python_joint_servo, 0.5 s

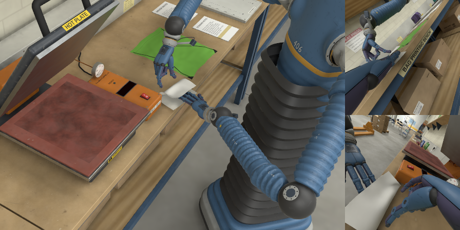R joints 42 68 -59 127 -113 48 -156, 526 -234 911, -14 22 -97, 82 58 1, 52, tips 15 -6 142, 15 88 143, 6 34 80, -9 32 70. L joints 54 41 -94 124 29 -27 27, 438 -78 809, 10 -35 -93, -25 90 -37, 29, tips 62 -120 84, 27 -161 111, 4 -168 123, -19 -163 112. Torso joints 457. Camera 1074 1242 2157, -27 -68 -68, -95 28 11
right.servo_j([0.739, 1.186, -1.037, 2.215, -1.966, 0.839, -2.715])
right.gripper.move(0.052)
right.move_thumb(0.015, -0.006, 0.142)
right.move_index(0.015, 0.088, 0.143)
right.move_middle(0.006, 0.034, 0.080)
right.move_ring(-0.009, 0.032, 0.070)
left.servo_j([0.951, 0.718, -1.645, 2.169, 0.501, -0.472, 0.475])
left.gripper.move(0.029)
left.move_thumb(0.062, -0.120, 0.084)
left.move_index(0.027, -0.161, 0.111)
left.move_middle(0.004, -0.168, 0.123)
left.move_ring(-0.019, -0.163, 0.112)
torso.move(0.457)

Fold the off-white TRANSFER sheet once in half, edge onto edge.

right.servo_j([0.740, 1.185, -1.036, 2.223, -1.971, 0.843, -2.705])
right.gripper.move(0.049)
right.move_thumb(0.015, -0.004, 0.142)
right.move_index(0.015, 0.086, 0.142)
right.move_middle(0.006, 0.034, 0.081)
right.move_ring(-0.009, 0.032, 0.071)
left.servo_j([0.953, 0.795, -1.664, 2.216, 0.512, -0.455, 0.453])
left.gripper.move(0.027)
left.move_index(0.027, -0.160, 0.111)
left.move_middle(0.004, -0.166, 0.125)
